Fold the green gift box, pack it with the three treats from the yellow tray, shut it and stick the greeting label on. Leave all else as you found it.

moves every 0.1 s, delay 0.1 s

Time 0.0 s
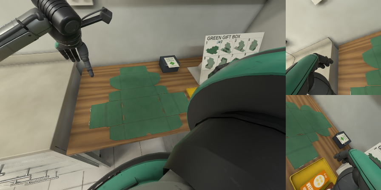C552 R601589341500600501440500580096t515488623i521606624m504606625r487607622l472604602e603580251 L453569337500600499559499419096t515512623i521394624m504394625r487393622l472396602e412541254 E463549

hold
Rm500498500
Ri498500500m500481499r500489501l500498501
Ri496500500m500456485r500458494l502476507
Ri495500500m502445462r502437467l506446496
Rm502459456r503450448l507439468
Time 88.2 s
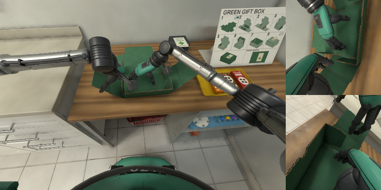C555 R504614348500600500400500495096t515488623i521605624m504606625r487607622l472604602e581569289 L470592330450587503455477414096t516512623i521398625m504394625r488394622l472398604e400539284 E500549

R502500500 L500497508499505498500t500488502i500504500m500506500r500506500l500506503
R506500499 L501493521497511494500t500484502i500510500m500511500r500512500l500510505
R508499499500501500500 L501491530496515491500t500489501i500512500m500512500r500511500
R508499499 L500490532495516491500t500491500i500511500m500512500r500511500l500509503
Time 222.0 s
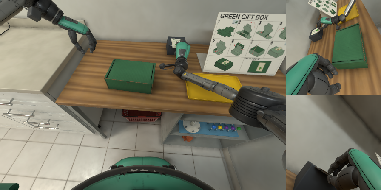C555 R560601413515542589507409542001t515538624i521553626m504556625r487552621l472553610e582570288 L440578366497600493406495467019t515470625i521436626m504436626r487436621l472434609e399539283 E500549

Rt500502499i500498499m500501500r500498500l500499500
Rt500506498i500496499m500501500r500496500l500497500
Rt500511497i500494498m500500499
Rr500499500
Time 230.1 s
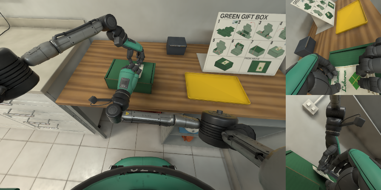C555 R491593346521556580514417554025t515524623i521565626m504564625r487565622l472567609e561587279 L496598367498600494406496467017t515470625i521437625m504438624r487436621l472434609e423547297 E500549

R500499499t500504501 Lm500492504
R499500496t500505501 L500507500
R499499490 Lm500491503
R497499483t500502500
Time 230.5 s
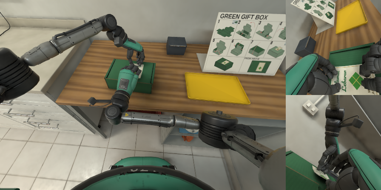C555 R490593344521556580514417554022t515527624i521565626m504564625r487565622l472567609e561587279 L496598367498600495406496467018t515470625i521436626m504438625r487436621l472434609e423547297 E500549

R498498478
R504495478e504511486 L499506498
R513491482t500497500i500503499m500503500r500503500l500503500e511512483 L499506495i500498501m500490504
R523488489t500492500i500508499m500509500r500509500l500509500e520509485 L499506489i500499500
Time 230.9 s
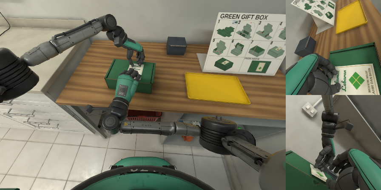C555 R491591334521556580514417554021t515529624i521565626m504564625r487565622l472567609e562590275 L496598367498600495406496467019t515470625i521434626m504436625r487436621l472434609e423547297 E500549

R530485494t500487500i500513500m500514500r500514500l500513500e526508484 L498506483
R532484496t500484500i500516500m500516500r500515500l500516500e526510479 L497506480i500501500
R532484497t500487500i500513500m500513500r500512500l501513500e526507481 L496507480i500502500m500495503
R531485497e527500489 L496507480m500497502
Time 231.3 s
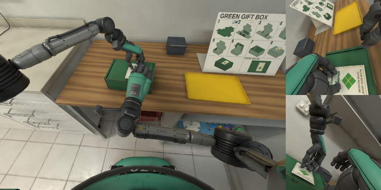C555 R503585331521556580514417554052t515514624i521581625m504581625r487581622l472584610e571594267 L495598361498600495406496467022t515470625i521434626m504432626r487436621l472434609e418548294 E500549

R531485498e528495494 L496508480m500498502
R531485498e528492495 L496508480m501500501
R531485497e528491495 L496508479m501501501
R530485496e528490494 L496509478m501502501
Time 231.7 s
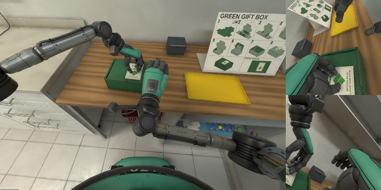C555 R516578330521556580514417554062t515508624i521585625m504586625r487586622l473589609e583593263 L494598354498600496406497466021t515470625i521436626m503431626r487436621l472434609e412548291 E500549

R528486497e526490494 L496508480m501502501
R518490498 L497507487m501501501
Lm501500501
R500500501
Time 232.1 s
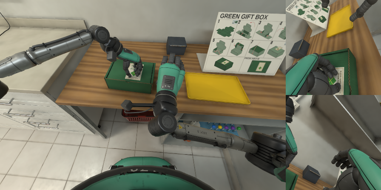C555 R526573329521556580514417554062t515508624i521585625m504586625r487586622l473588609e594589261 L493598348498600495406496467019t515470625i521436626m504436626r487436621l472434609e407548288 E500549

Lm500499501
hold
hold
L492486498t500505500i500496500m500494502r500495500l500495500
L485468499t500511500i500490500m500487501r500489500l500490500e492484498
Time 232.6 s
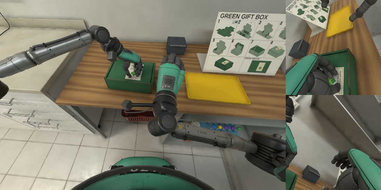C555 R526573329521556580514417554062t515508624i521585625m504586625r487586622l473588609e594589261 L493598348498600495406496467019t515470625i521436626m504436625r487436621l472434609e407548288 E500549

L473463503t500516500i500485500m500484500r500486500l500486500e486482493
L462474503t500517500i500483500m500485499r500484500l500483500e482488488
L456481503t500512500m500490499r500488500e480493484
L454483503e482493485
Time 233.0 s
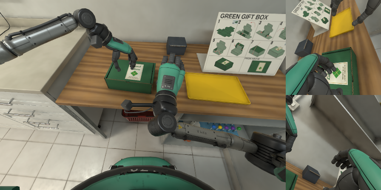C555 R526574329521556580514417554062t515508624i521585625m504586625r487586622l473588609e594589261 L482586348497600494406495467050t515485625i521421626m504419626r487421622l472418610e402542285 E500549

L454483504
L455483504l500499500
L455483504
L455483503l500499499
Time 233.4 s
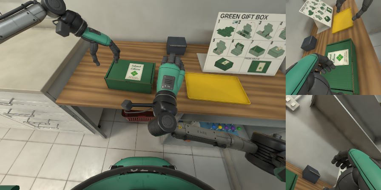C555 R526574329521556580514417554062t515508624i521585625m504586625r487586622l473588609e594589261 L463579350497600494406495467062t515492625i521415626m504414626r487414622l472411609e394540278 E500549

L455484504
L458484504
L473490502
Ll499498499
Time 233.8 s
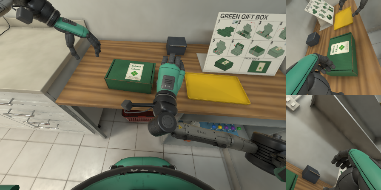C555 R526574329521556580514417554062t515508624i521585625m504586625r487586622l473588609e594589261 L444572352498600493406496467062t515492625i521415626m504414626r487414622l473414610e390538273 E500549

hold
L501500500500500501500
Ll499496499
hold
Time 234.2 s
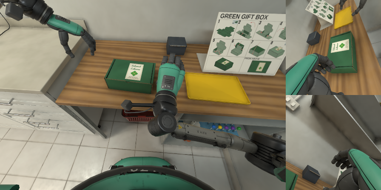C555 R526574329521556580514417554062t515508624i521585625m504586625r487586622l473588609e594589261 L442571352497600493406495467062t515492625i521415626m504414626r487414622l473415610e390538273 E500549

Ll499497499
Ll499497499
Ll500499500
Ll500501500
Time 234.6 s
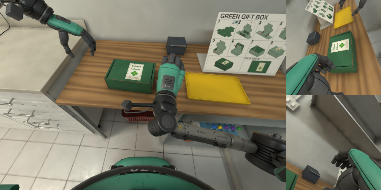C555 R526574329521556580514417554062t515508624i521585625m504586625r487586622l473588609e594589261 L442571352497600493406495467062t515492625i521415626m504414626r487414622l472411609e390537273 E500549

hold
hold
Ll500500499
Ll500500499
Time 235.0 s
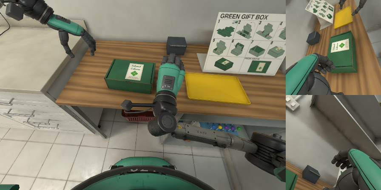C555 R526574329521556580514417554062t515508624i521585625m504586625r487586622l473588609e594589261 L442571352497600493406495467062t515492625i521415626m504414626r487414622l473415610e390538273 E500549

hold
Ll499494498
hold
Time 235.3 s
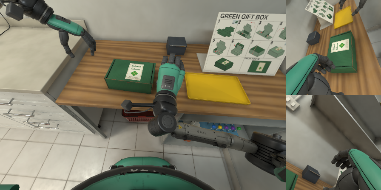C555 R526574329521556580514417554062t515508624i521585625m504586625r487586622l473588609e594589261 L442571352497600493406495467062t515492625i521415626m504414626r487414622l474418611e390538273 E500549

hold
Ll499496499
Ll499500500
Ll499500500
Ll499497499
Ll500499499
hold
hold
Ll498493498
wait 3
Ll500500499
hold
hold
Ll499494498
Ll498493498
done
